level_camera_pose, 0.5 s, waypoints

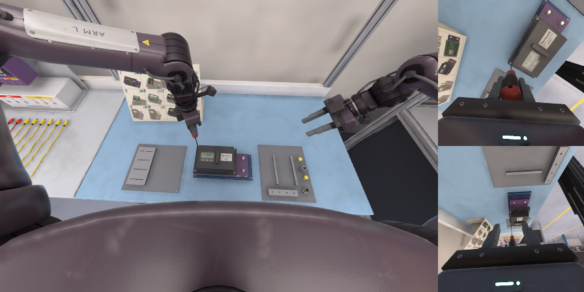R 324 429 324, -67 75 0, -1 -1 -100, 48. L -101 461 341, 0 100 0, 38 0 -92, 33. Base. Head 0 60. Camera 692, 0 87 49, 100 0 0
R581607331433575500499499400048 L475615335500600500538500408033 B500500500 E500500

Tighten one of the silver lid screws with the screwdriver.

L475615335500600500600500501000
